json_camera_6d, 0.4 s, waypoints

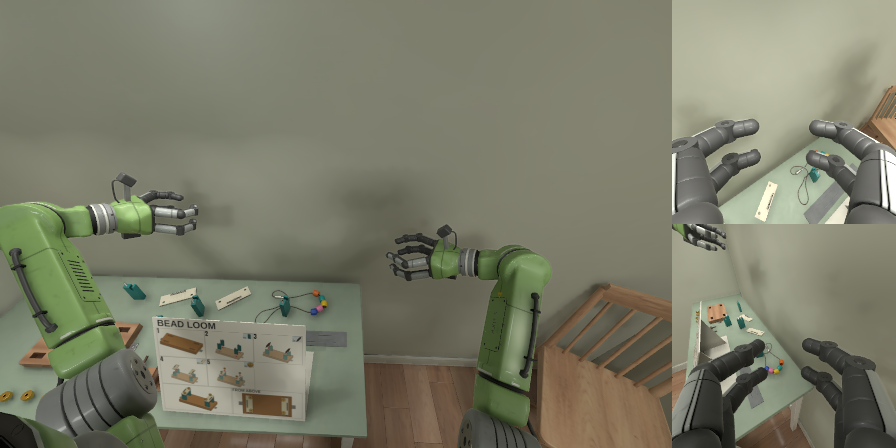R 157 76 642, -79 -4 62, 53 -56 64, 41, tips 19 -28 146, 18 28 147, -18 28 147, -18 -28 146. L -360 -36 619, 56 -16 81, 79 40 -46, 49, tips 19 32 132, 18 -33 132, -18 -33 132, -18 32 132. Base. Camera 848, 0 -76 -65
{"right": {"position": [0.157, 0.076, 0.642], "rotation": [-0.319, -0.831, -0.456, 0.528, -0.556, 0.642], "gripper": 0.041, "thumb": [0.019, -0.028, 0.146], "index": [0.018, 0.028, 0.147], "middle": [-0.018, 0.028, 0.147], "ring": [-0.018, -0.028, 0.146]}, "left": {"position": [-0.360, -0.036, 0.619], "rotation": [0.247, -0.903, -0.352, 0.791, 0.398, -0.465], "gripper": 0.049, "thumb": [0.019, 0.032, 0.132], "index": [0.018, -0.033, 0.132], "middle": [-0.018, -0.033, 0.132], "ring": [-0.018, 0.032, 0.132]}, "base": [0.000, 0.000, 0.000]}

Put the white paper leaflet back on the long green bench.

{"done": true}
